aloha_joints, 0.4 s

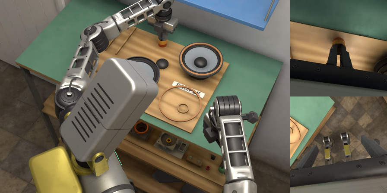R joints 126 31 -99 99 -58 95 -112, 391 -99 207, 0 0 -100, 0 -100 0, 110. L joints 81 57 -66 59 77 -101 34, 510 483 46, 0 0 -100, 56 -83 0, 9. Torso joints 319. Base. Camera -12 -515 1279, 22 52 -83, 90 -43 -3
[1.408, 0.995, -1.146, 1.033, 1.341, -1.765, 0.592, 0.08, 2.201, 0.533, -1.720, 1.727, -1.011, 1.666, -1.961, 1.00, 0.319, 0.000, 0.000, 0.000]

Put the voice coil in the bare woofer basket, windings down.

[1.416, 0.994, -1.145, 1.032, 1.339, -1.775, 0.590, 0.13, 2.202, 0.534, -1.720, 1.727, -1.011, 1.666, -1.961, 1.00, 0.319, 0.000, 0.000, 0.000]
